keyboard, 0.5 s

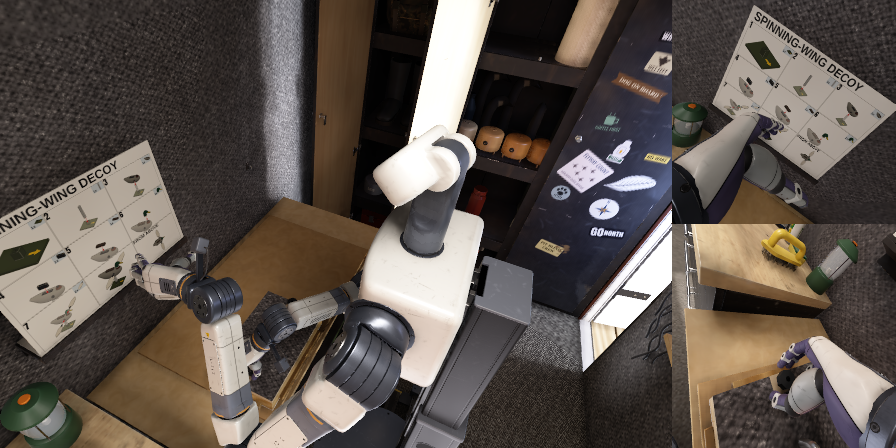R -181 992 502, 0 100 0, -94 0 -35, 41, tips 15 21 124, 23 73 125, 7 83 127, -10 41 63, -22 39 58. L -331 620 589, -25 36 90, 96 2 26, 96, tips 15 12 123, 21 -106 124, 4 -106 125, -13 -107 122, -28 -104 102. Base. Camera 1841, 4 65 76, 100 -7 0

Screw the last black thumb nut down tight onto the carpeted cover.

R> a6 f1 w27 x5 middle -1 -7 -1 ring 0 0 1 little 0 0 1
